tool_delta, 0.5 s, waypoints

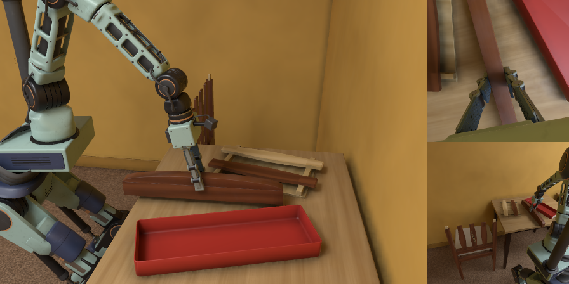R -45 555 915, 22 97 -4, -15 -1 -99, 29. Base. Camera 1376, -1 43 90, 100 2 0

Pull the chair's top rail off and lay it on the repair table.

R498499506500500500471 B500500500
